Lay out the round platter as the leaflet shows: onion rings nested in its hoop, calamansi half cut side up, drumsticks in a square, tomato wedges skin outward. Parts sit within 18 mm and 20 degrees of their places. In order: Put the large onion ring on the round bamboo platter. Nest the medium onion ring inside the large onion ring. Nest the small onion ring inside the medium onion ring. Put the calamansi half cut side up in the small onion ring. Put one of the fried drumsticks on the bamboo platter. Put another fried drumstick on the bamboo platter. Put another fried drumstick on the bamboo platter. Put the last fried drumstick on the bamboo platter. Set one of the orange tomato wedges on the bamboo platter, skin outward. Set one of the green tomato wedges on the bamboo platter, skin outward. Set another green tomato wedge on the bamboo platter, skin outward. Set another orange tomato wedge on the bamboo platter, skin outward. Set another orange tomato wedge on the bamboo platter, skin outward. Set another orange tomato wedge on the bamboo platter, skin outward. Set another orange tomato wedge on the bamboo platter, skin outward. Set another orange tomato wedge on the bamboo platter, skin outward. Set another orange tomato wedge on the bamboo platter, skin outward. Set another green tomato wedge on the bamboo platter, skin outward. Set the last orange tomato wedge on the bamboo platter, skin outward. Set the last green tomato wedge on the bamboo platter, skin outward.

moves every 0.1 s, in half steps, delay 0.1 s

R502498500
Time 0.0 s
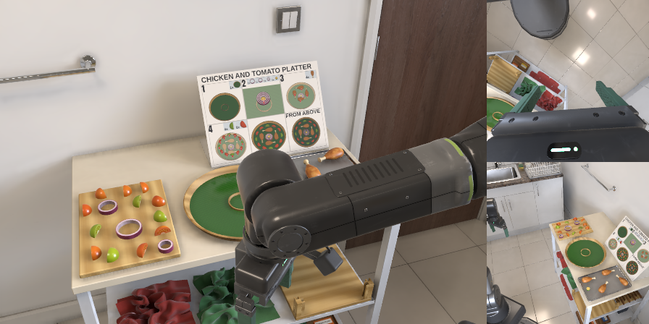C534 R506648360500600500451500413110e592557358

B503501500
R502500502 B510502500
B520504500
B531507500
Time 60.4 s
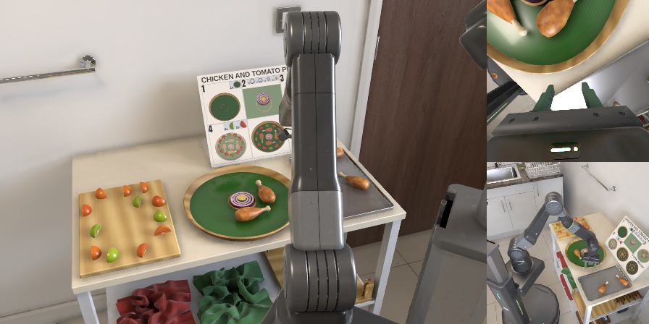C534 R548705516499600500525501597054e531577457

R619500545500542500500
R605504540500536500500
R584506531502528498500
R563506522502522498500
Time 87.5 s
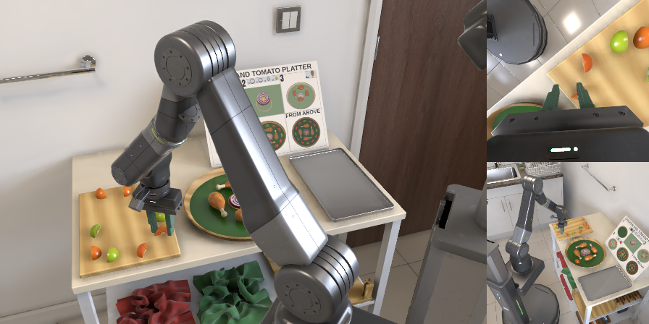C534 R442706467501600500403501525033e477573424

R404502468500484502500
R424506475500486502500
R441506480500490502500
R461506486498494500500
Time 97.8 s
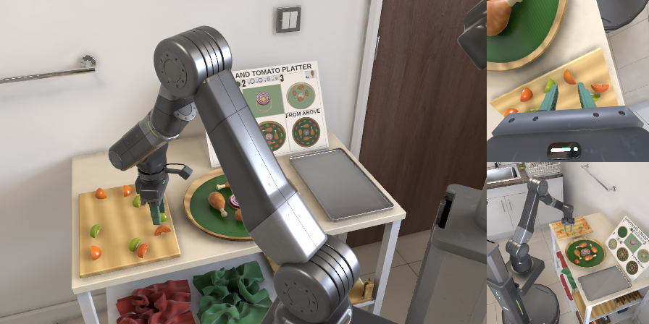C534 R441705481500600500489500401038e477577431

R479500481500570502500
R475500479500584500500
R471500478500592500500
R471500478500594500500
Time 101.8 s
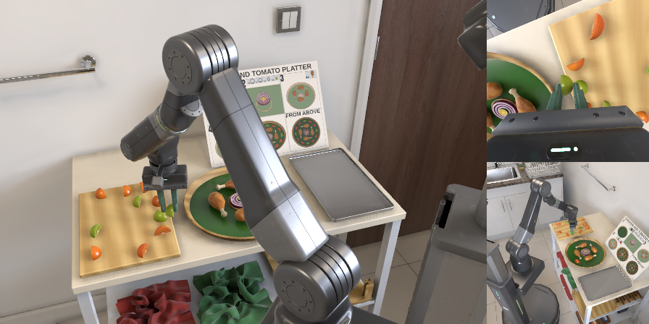C534 R449705491500600500401500490020e481578437

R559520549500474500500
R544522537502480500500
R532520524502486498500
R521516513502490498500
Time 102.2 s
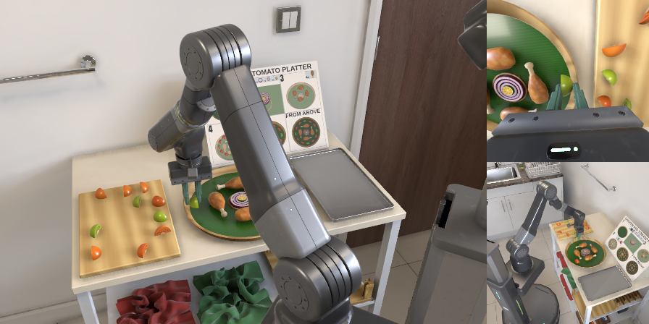C534 R462709502499600500405499470018e486580446

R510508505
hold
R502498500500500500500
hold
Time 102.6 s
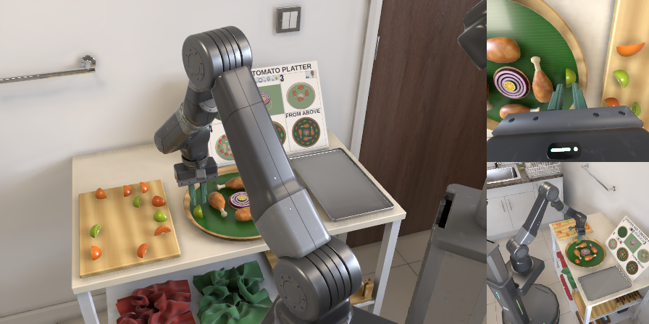C534 R465711505500600500406500466018e486582448

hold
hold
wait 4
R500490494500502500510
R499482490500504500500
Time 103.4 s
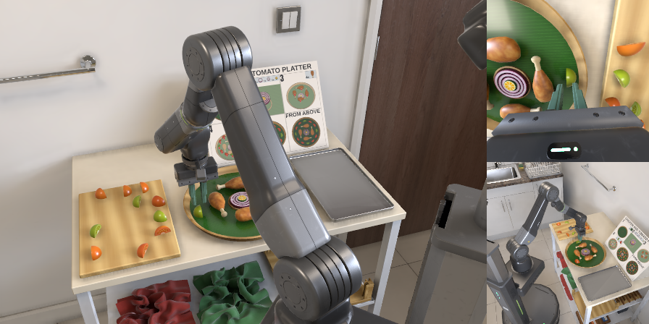C534 R465711505500600500406500466018e486582448

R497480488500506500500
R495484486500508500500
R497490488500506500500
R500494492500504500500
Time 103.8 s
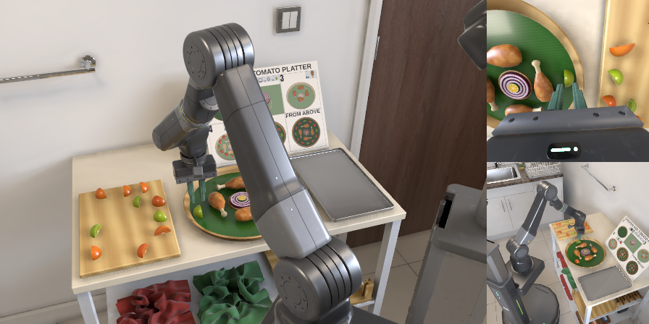C534 R464708503500600500404500471018e487580446

R500498496
R500498496
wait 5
R500498496
hold
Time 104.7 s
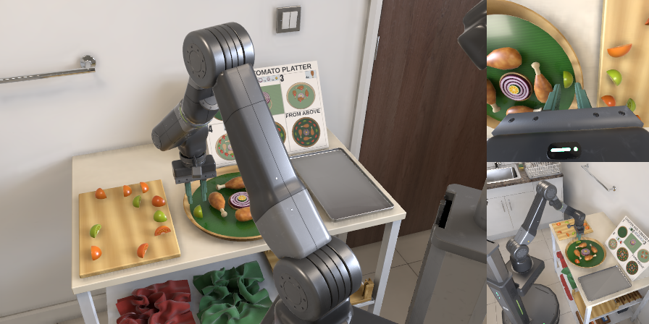C534 R464707502500600500404500472028e487579445

hold
hold
R500520498
R500540498
R500544498500502500500
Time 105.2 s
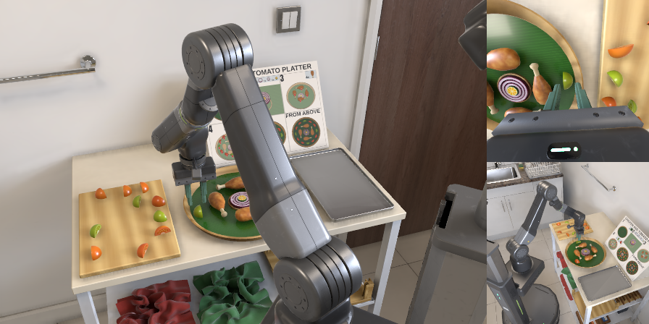C534 R464710502500600500404500472028e486580446

R502530498500502502489
R502518498
R502508498
hold
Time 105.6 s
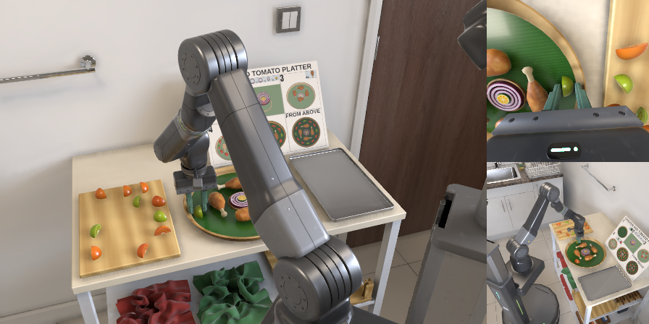C534 R464716502500600499404499473027e484584449

hold
hold
R500500498502500498497
hold
R500500498500500500500
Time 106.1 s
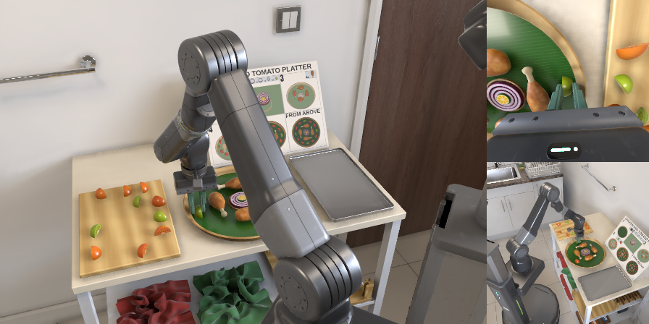C534 R464716502500600500404500473018e484584449

hold
hold
R504496500500496500500
R506492502500492500500
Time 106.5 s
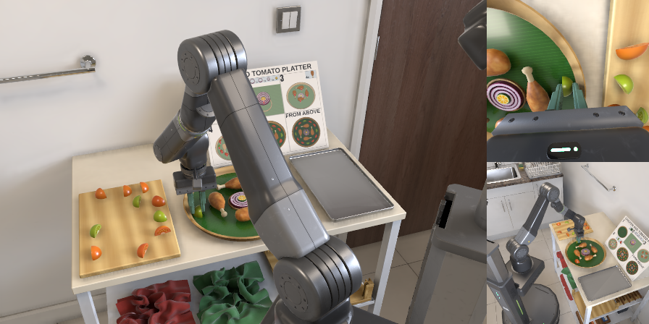C534 R464716502500600500404500473018e484584449

R508496504500492500500
R510500503502490500512
R506502502
R504504500500498500500
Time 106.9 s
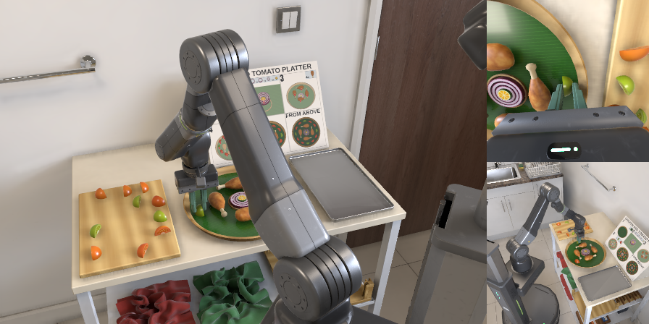C534 R465716503500600500406500467017e485584449

hold
hold
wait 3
R500480498
R498464498
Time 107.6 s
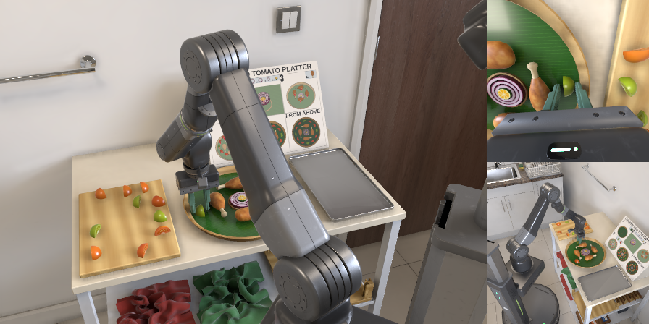C534 R465716503500600500406500466029e485584450

R490456501500502500500
R476462503500506500504
R450468507500510500500
R425474513500514500500
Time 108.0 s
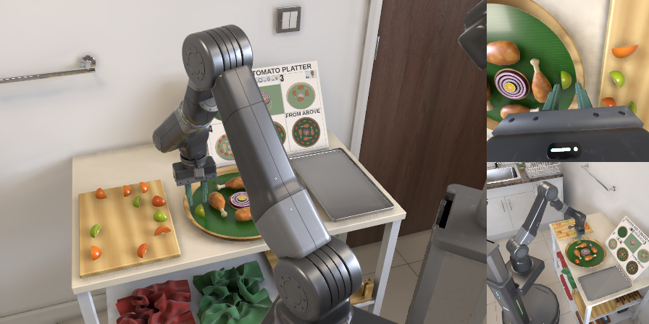C534 R463709504500600500405500468029e486581447

R397484520500522500500
R377494523500526500500
R379500521500524500500
R393502518502522502500
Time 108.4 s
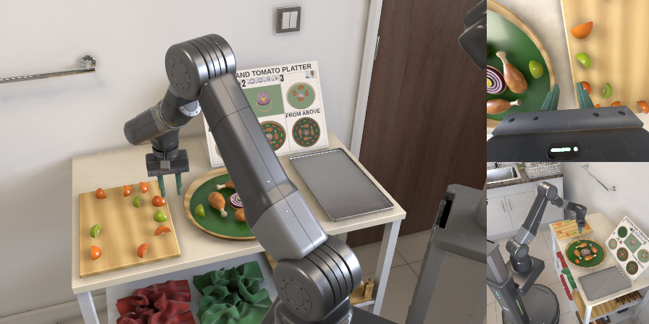C534 R442705508500600500402500482033e477586446

R415504515502518502500
R433506512500514502500
R454506507500510500500
R472504504500506500500
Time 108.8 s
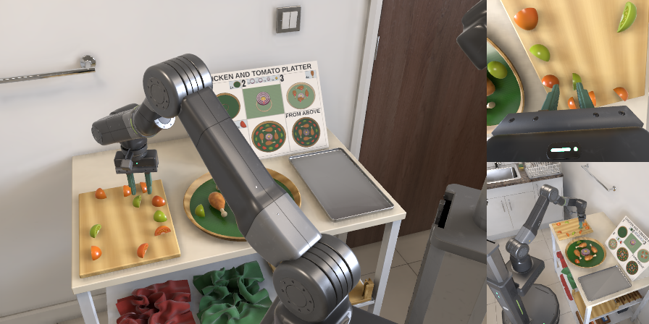C534 R423707511500600500400500495033e466596448

R486502501
R494500500
hold
hold
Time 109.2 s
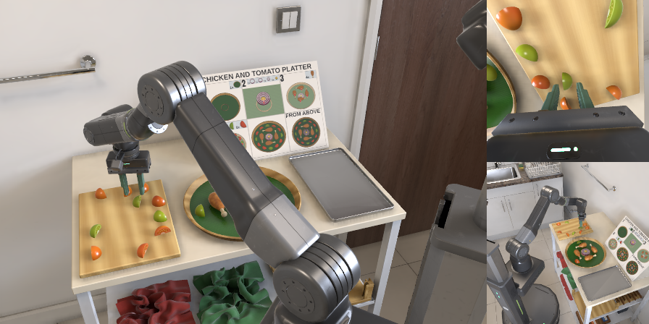C534 R418708512500600500400500498033e464599448

hold
R500516498
R500532498
R500538498
R500530500500500502483
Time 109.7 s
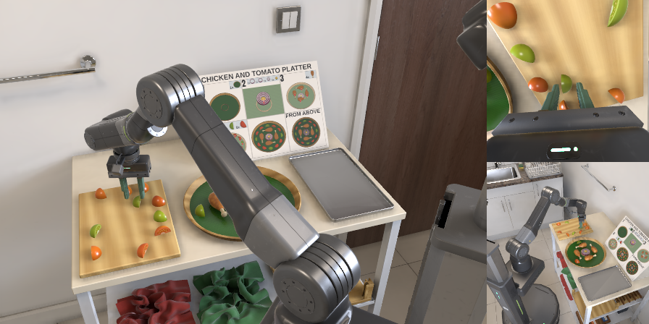C534 R418712512500600500400500498033e463601449

R502518498
R502508498
hold
hold
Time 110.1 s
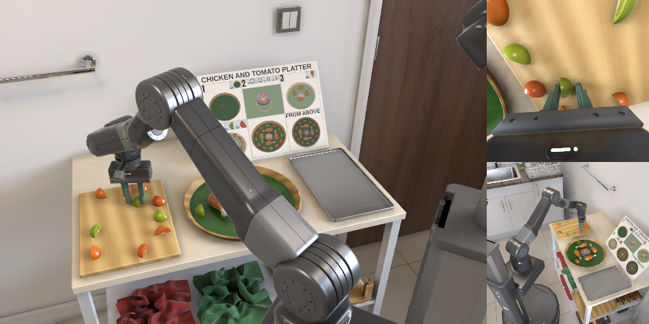C534 R418716512499600500400499498021e462603450

hold
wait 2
R502478498
R502458500
R510452503502504500500
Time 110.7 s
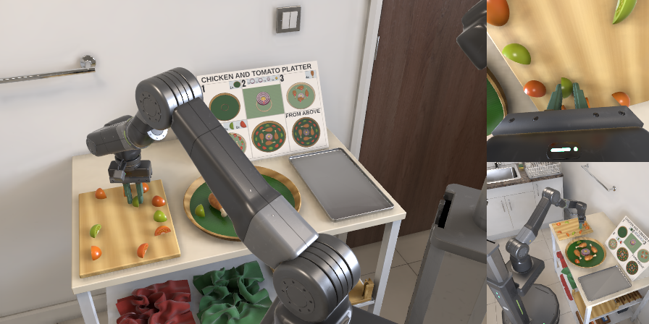C534 R418715512500600500400500498020e462602450

R525462509500512498500
R545472517500524498500
R568478530500536500500
R593486542500548500500
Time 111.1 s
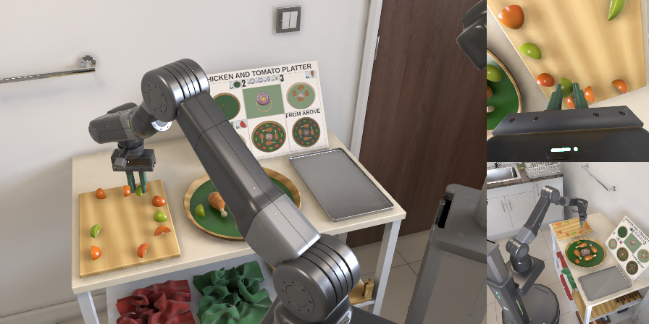C534 R423706514500600500400500507020e467597449

R611492551500558500500
R620496555500562500500
R621498553500564500500
R619498553502564500500
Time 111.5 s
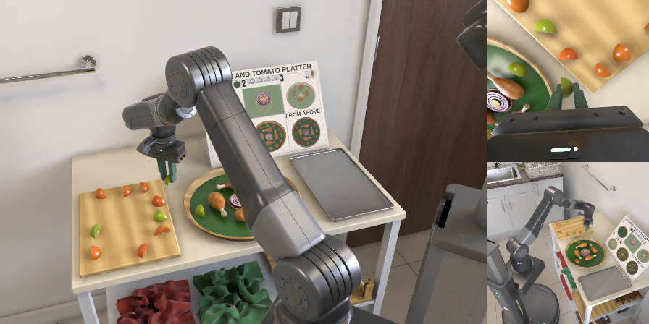C534 R445705525500600500411500546020e478594456

R617500553502562498500
R609504548500558498500
R597510542500550500500
R576518533502540500500
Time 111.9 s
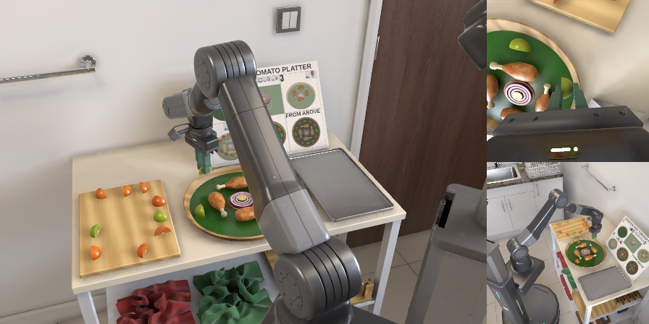C534 R469705537500600500441500581020e490594464

R558522525502532500500
R539520516500522500500
R527514510500514500500
R514508505
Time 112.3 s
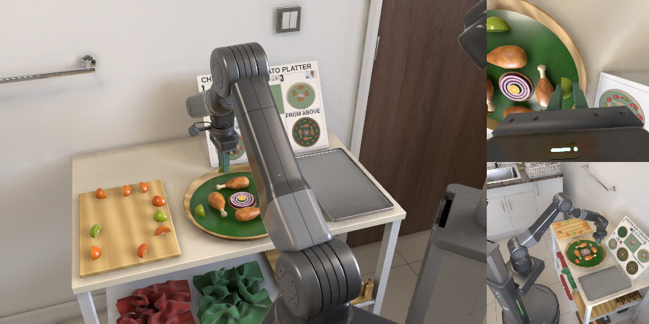C534 R483710543500600500463500593020e496597469

R506504502
R504500498500502500500
R502498498
hold
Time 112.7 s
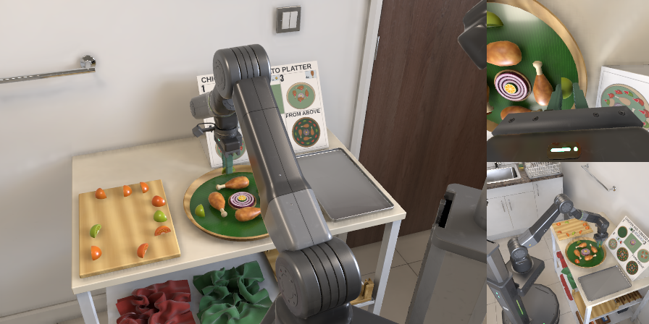C534 R485711544500600500466500594020e497598470

hold
R500510496
R500522496
R500530498
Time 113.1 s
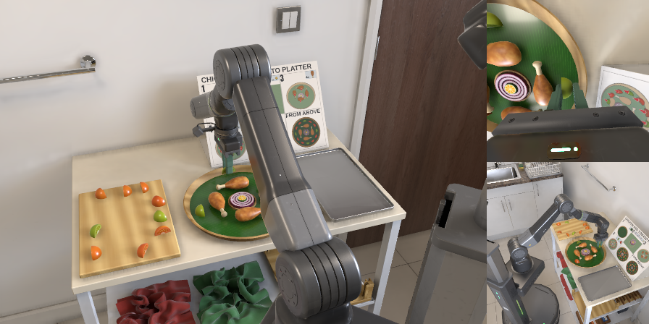C534 R485712544500600500466500594020e497598471

R502526498502500500510
R502518498502500500509
hold
R500500498
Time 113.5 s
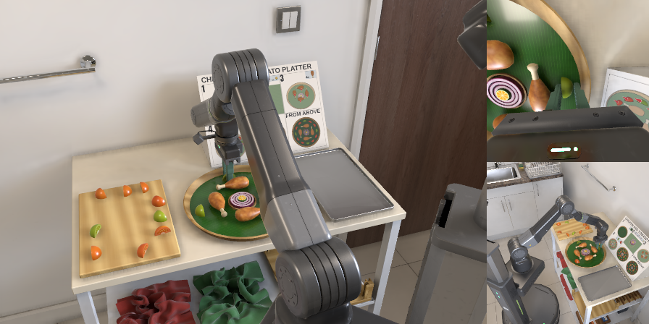C534 R485718544500600500466500594030e496601472

hold
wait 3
R500476498
R498454498500498500500
R490448495500492500500
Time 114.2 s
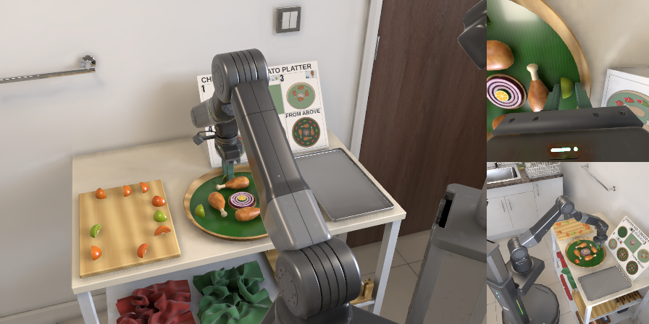C534 R485717544500600500466500594029e496600472

R475456491500482500504
R449464487500462500500
R423472481500444500500
R392484472500424500500
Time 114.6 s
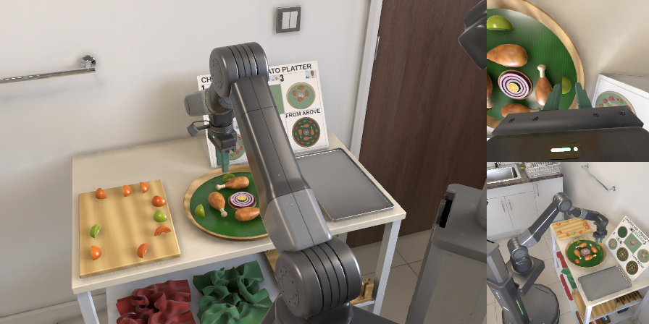C534 R479707543500600500452500588030e494596468

R372494468500408500500
R362498468500400500500
R366498468500402500500
R376500469500410500500
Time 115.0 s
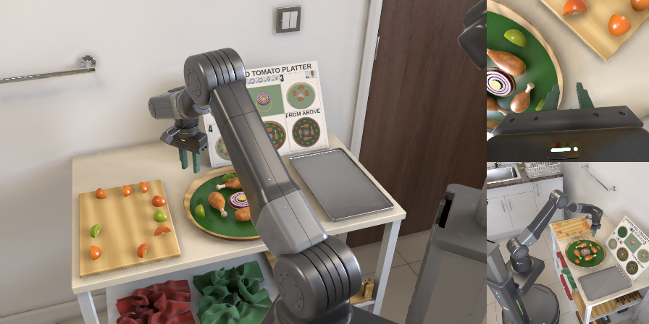C534 R453705537500600500409500542033e482598463

R390502473500420500500
R410506477500434500500
R433506482500450502500
R455504487500466502500
